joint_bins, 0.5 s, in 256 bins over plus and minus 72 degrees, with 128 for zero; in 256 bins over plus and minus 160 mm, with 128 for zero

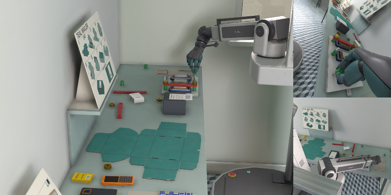R joints 46 76 52 36 -91 -116, 445 -261 73, 4 2 -100, 41 91 4, 12, tips 15 33 122, 23 59 122, 7 62 123, -8 29 70, -17 31 61. Torso joints 697. Base. Camera 229 2392 941, 17 -91 -37, -98 -19 0

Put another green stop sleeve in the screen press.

128 126 130 128 130 127 0 128 129 128 128 127 128 128 127 128 128 128 125 128 128 126 128 128 128 128
